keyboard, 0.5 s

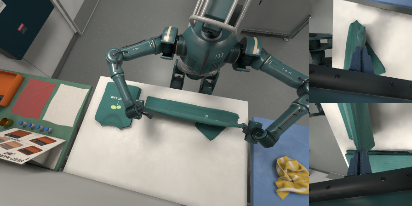R -135 911 318, 10 90 43, -21 44 -87, 4. L 484 911 178, 10 89 44, -21 45 -87, 3. Base. Camera 1886, -6 93 35, 100 6 0

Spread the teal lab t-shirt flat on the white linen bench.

R> a4 f18 s15 x2 L> a4 f18 s16 x2
